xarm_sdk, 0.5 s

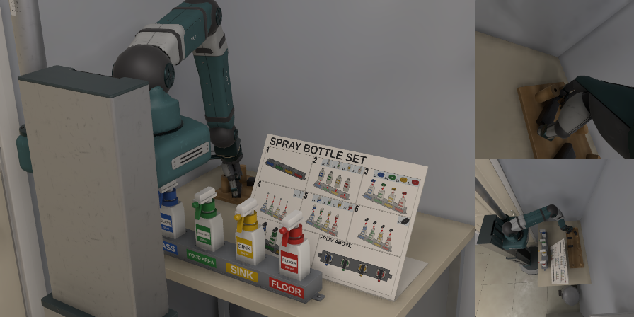R 603 196 30, 8 -14 -99, 85 52 0, 41, tips 15 9 124, 15 86 126, 6 44 74. Base. Camera -919 -945 889, 74 55 -38, 58 -81 -4
arm.set_servo_cartesian([602.8, 196.3, 30.0, -180.0, 9.3, 121.5])
arm.set_gripper_position(359)
arm.move_thumb(15.4, 9.3, 124.4)
arm.move_index(15.2, 86.1, 125.7)
arm.move_middle(6.0, 43.5, 74.4)
base.move(0.0, 0.0, 0.0)

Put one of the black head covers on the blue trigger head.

arm.set_gripper_position(208)
arm.move_thumb(14.9, 15.0, 124.4)
arm.move_index(15.2, 81.2, 125.1)
arm.move_middle(6.0, 43.5, 71.4)
base.move(0.2, 0.0, 0.0)
